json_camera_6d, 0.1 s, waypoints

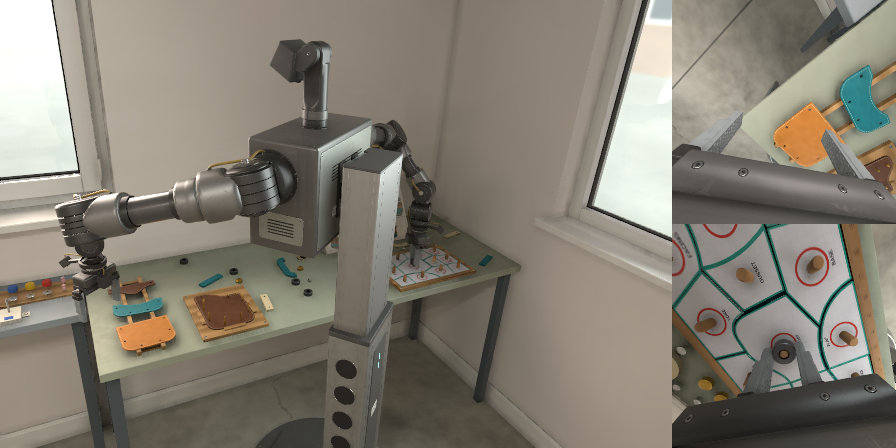R 307 140 2008, -6 91 41, 27 41 -87, 31. L -667 234 1451, -5 91 41, 39 -36 85, 110. Base. Camera 970, 5 -91 -41
{"right": {"position": [0.307, 0.140, 2.008], "rotation": [0.961, -0.062, 0.269, 0.270, 0.406, -0.873], "gripper": 0.031}, "left": {"position": [-0.667, 0.234, 1.451], "rotation": [-0.918, -0.203, 0.341, 0.394, -0.356, 0.848], "gripper": 0.110}, "base": [0.000, 0.000, 0.000]}

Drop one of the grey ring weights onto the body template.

{"right": {"position": [0.306, 0.151, 2.013], "rotation": [0.963, -0.061, 0.263, 0.264, 0.409, -0.873], "gripper": 0.001}, "left": {"position": [-0.667, 0.234, 1.451], "rotation": [-0.918, -0.203, 0.341, 0.393, -0.356, 0.848], "gripper": 0.110}, "base": [0.000, 0.000, -0.001]}
